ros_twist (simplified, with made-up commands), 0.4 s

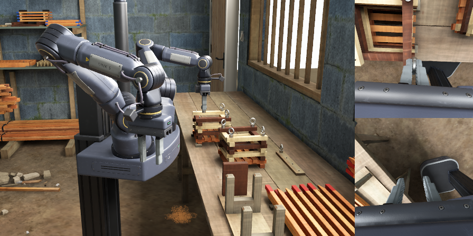R 239 -466 283, 0 0 -100, -99 16 0, 38. L 206 448 205, 0 -1 -100, 29 -96 1, 6. Base. Camera 569 -1402 670, -25 93 -27, 97 26 -1

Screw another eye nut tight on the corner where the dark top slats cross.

right_twist: {linear: {x: 0.001, y: 0.001, z: 0.000}, angular: {x: 0.00, y: 0.00, z: 0.00}}
right_gripper: {position: 0.038}
left_twist: {linear: {x: -0.005, y: 0.002, z: -0.002}, angular: {x: 0.01, y: 0.01, z: 0.01}}
left_gripper: {position: 0.000}
cmd_vel: {linear: {x: 0.000, y: 0.000}, angular: {z: 0.000}}
